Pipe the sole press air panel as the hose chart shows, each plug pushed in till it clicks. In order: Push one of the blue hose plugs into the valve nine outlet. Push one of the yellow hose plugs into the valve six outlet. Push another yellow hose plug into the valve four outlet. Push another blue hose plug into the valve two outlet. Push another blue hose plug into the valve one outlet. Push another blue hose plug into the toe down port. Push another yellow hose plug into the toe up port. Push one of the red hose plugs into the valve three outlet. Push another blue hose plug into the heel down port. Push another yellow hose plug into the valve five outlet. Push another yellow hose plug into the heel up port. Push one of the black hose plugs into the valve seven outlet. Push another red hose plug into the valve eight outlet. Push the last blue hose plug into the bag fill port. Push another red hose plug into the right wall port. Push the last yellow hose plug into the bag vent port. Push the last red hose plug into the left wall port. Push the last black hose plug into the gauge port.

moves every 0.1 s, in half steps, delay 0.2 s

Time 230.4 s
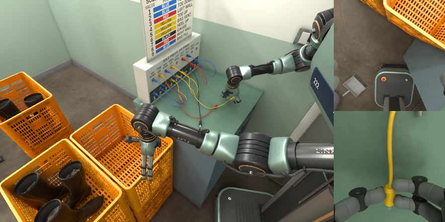C546 R592696461522594525437494578006t500488630i512510631m488512632e656620443 L480664341500600500517500598126t500575645i512426647m488426647e554611312

R448440571493444475500t500516489i500488493
R448442578491444478500t500518487i500486491m500483490
R451446581491444484500t500519486i500485491m500482489
R448446586490440486500t500516488i500487492m500484491
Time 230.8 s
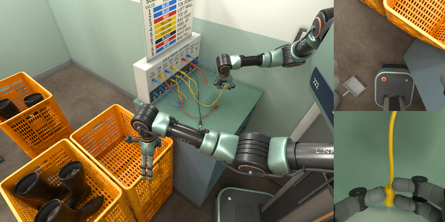C546 R581683475527591531412510547006t500488630i512510631m488512632e644618450 L480664341500600500517500598126t500575645i512426647m488426647e554611312

R448446588487438491500t500515490i500488493m500485492
R451448589488440495500
R452450593490438501500
R455456590488438503500t500517488i500487492m500484491
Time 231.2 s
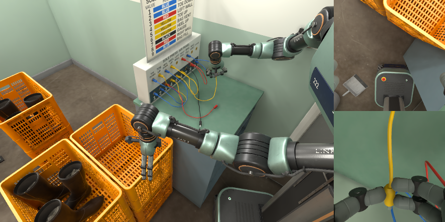C546 R570672492523591533403522507006t500488630i512510631m488512632e635613457 L480664341500600500517500598126t500575645i512426647m488426647e555611312

R457460588490440507500t500516489
R461466580493444510500t500518487i500486491m500483490
R464472575495446512500t500519486i500485490m500481489
R466480568496448509500t500520484i500484489m500481488
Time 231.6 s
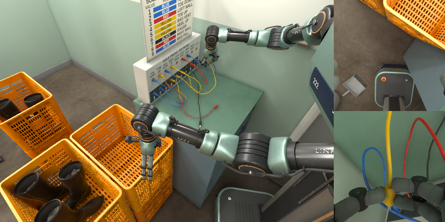C546 R560664511507594532409519464006t500488630i512510631m488512632e630603464 L480664341500600500517500598126t500575645i512426647m488426647e555611312

R467492559498452509500
R469500551500456506500
R477506536501466504500
R485508521501478502500
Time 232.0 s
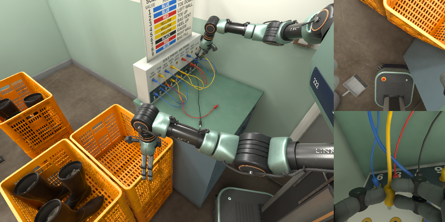C546 R552660526490596528426511433006t500488630i512510631m488512632e625600466 L480664341500600500517500598126t500575645i512426647m488426647e555611312

R494506508t500519486i500485490m500482489
R500500500502496499500t500516489i500488492m500484491
Rt500515490i500488493m500485492
hold
